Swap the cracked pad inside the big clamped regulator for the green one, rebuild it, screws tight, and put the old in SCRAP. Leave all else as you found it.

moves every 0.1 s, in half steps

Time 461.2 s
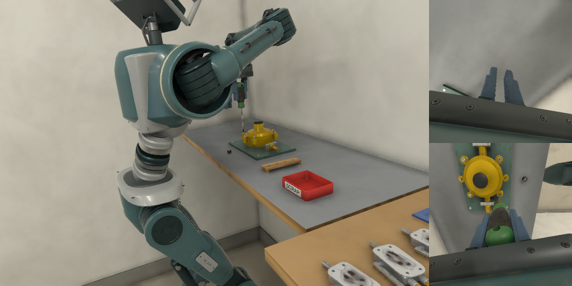C517 R523542545499600501412499453032e549483474 L511561615500600500572500570014e436510606

R501504502500616500500
R501504502502616499500
R498504501502616499500
R500504503502616499500e482470496
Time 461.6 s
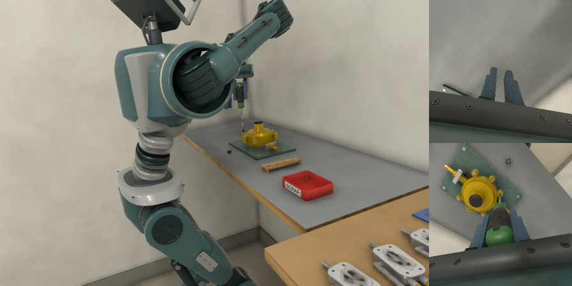C517 R523542545500600501407499536032e547478474 L511561615500600500572500570014e436509606

R501504502502614499500
R501504502502616499500
R501504502502616499500
R500504503502616499500
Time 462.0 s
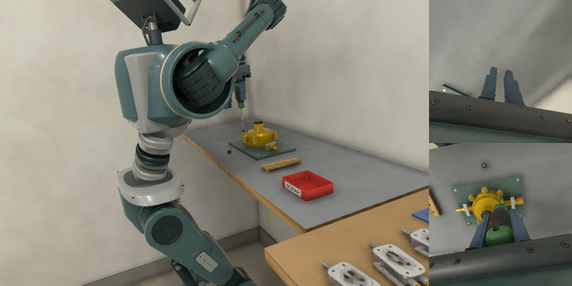C517 R523542545501600501456499590032e543472474 L511561615500600500572500570014e436509606

R500504503502616499500
R500502500502608499500
R500496500502568499500
R500488503502518499500
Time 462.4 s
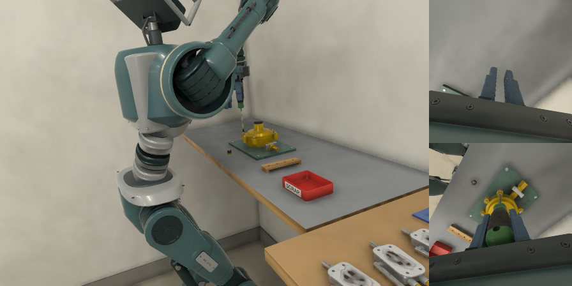C517 R523542545502600500526499597032e538467474 L511561615500600500572500570014e436510606

R500488503502458499500
R500494500500410500500e518514496
R500500500498388501500
R500500500500386500500
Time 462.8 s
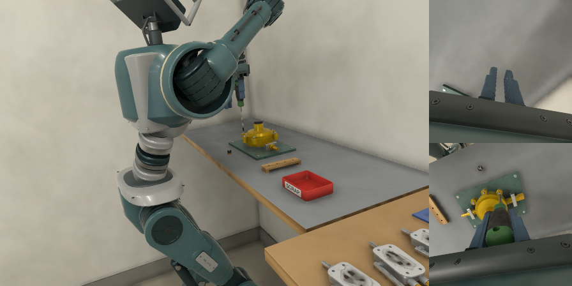C517 R523541546501600501462499592032e541469473 L511561615500600500572500570014e436509606

R500500500500388500500
R500500500500386500500
R500500500498386501500
R500500500498384501500
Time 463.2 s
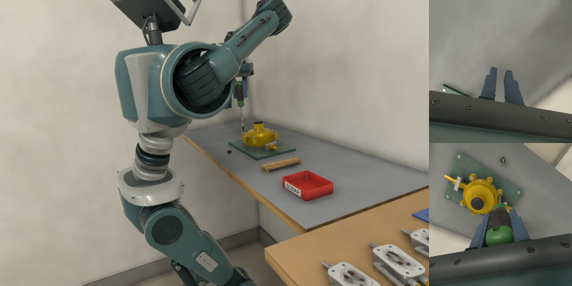C517 R523541545499600502405499532032e546476473 L511561615500600500572500570014e436509606

R500500500500384500500
R497500500500386500500e510520503
R497500500498386501500
R500500500498386501500
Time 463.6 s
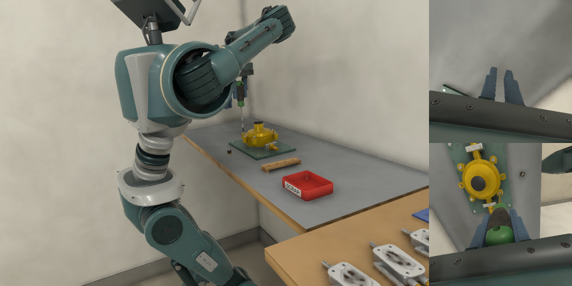C517 R523541545499600501409499459032e549481474 L511561615500600500572500570014e436509606

R500500500500386500500
R499500498500386500500
R499500498498386501500
R500500500498386501500
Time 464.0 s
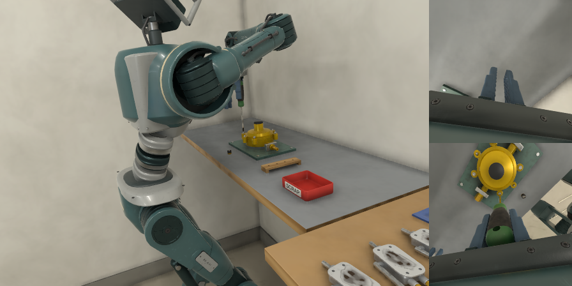C517 R523541545498600499481499402032e550487475 L511561615500600500572500570014e436509606

R502500499498386501500
R502500499500384500500e501510504
R500500500500384500500
R500498500498386501500
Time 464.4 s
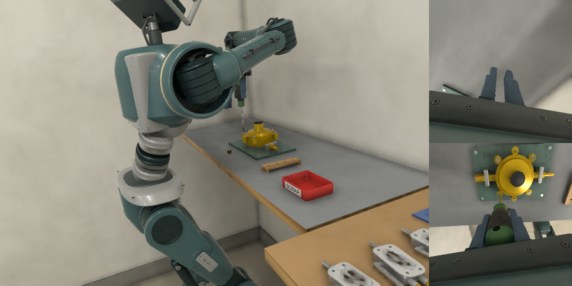C517 R523541545500600498562499422032e551490476 L511561615500600500572500570014e436509606

R500500500498386501500
R501502502500394500500
R500508500500432500500
R500512500500474500500
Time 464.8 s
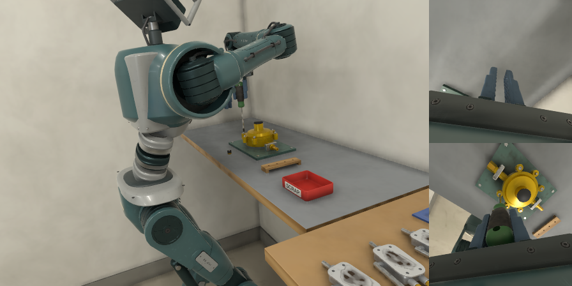C517 R523542545501600498596499472032e551493477 L511561615500600500572500570014e436509606

R500510500
hold
hold
R500504500499548498500
